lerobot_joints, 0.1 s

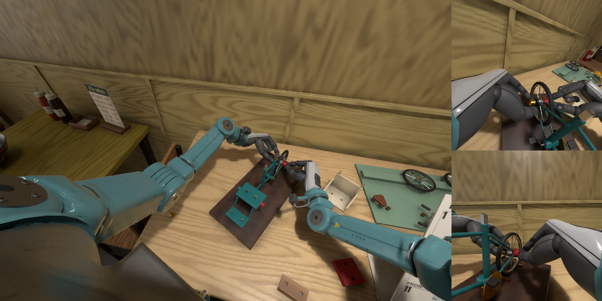R joints 77 1 -128 58 -44 -46 -167, 622 97 70, 39 77 -51, 86 -11 50, 0, tips 15 40 124, 17 50 125, 6 45 63. L joints 44 15 -8 57 69 -61 4, 629 158 70, -10 -81 -58, -99 5 9, 12, tips 15 -28 124, 15 -66 125, 7 -44 66. Torso joints 283. Base. Head 34 46. Camera 144 45 580, 58 39 -71, 56 -83 0
{"right_j1.pos": 77.4, "right_j2.pos": 0.7, "right_j3.pos": -128.5, "right_j4.pos": 58.0, "right_j5.pos": -44.1, "right_j6.pos": -46.1, "right_j7.pos": -166.6, "right_grip.pos": 0, "right_thumb_x.pos": 14.6, "right_thumb_y.pos": 39.7, "right_thumb_z.pos": 124.2, "right_index_x.pos": 16.7, "right_index_y.pos": 50.3, "right_index_z.pos": 125.3, "right_middle_x.pos": 6.3, "right_middle_y.pos": 44.8, "right_middle_z.pos": 62.9, "left_j1.pos": 43.7, "left_j2.pos": 14.8, "left_j3.pos": -7.8, "left_j4.pos": 57.2, "left_j5.pos": 68.9, "left_j6.pos": -61.0, "left_j7.pos": 3.5, "left_grip.pos": 12, "left_thumb_x.pos": 15.1, "left_thumb_y.pos": -28.0, "left_thumb_z.pos": 124.2, "left_index_x.pos": 15.3, "left_index_y.pos": -65.6, "left_index_z.pos": 125.3, "left_middle_x.pos": 6.7, "left_middle_y.pos": -44.2, "left_middle_z.pos": 66.1, "t1.pos": 283.5, "forward.pos": 0.0, "left.pos": 0.0, "turn_left.pos": 0.0, "pan.pos": 34.3, "tilt.pos": 45.6}

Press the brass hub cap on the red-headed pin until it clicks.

{"right_j1.pos": 77.4, "right_j2.pos": 0.5, "right_j3.pos": -128.4, "right_j4.pos": 57.9, "right_j5.pos": -44.1, "right_j6.pos": -46.0, "right_j7.pos": -166.6, "right_grip.pos": 0, "right_thumb_x.pos": 16.7, "right_thumb_y.pos": 54.9, "right_thumb_z.pos": 118.3, "right_index_x.pos": 19.7, "right_index_y.pos": 34.8, "right_index_z.pos": 118.7, "right_middle_x.pos": 6.4, "right_middle_y.pos": 45.0, "right_middle_z.pos": 62.9, "left_j1.pos": 44.5, "left_j2.pos": 15.5, "left_j3.pos": -7.3, "left_j4.pos": 55.4, "left_j5.pos": 70.0, "left_j6.pos": -61.9, "left_j7.pos": 1.9, "left_grip.pos": 12, "left_thumb_x.pos": 15.2, "left_thumb_y.pos": -27.2, "left_thumb_z.pos": 124.2, "left_index_x.pos": 14.8, "left_index_y.pos": -66.1, "left_index_z.pos": 125.2, "left_middle_x.pos": 6.7, "left_middle_y.pos": -41.8, "left_middle_z.pos": 70.5, "t1.pos": 283.5, "forward.pos": 0.0, "left.pos": 0.0, "turn_left.pos": 0.0, "pan.pos": 34.3, "tilt.pos": 45.6}
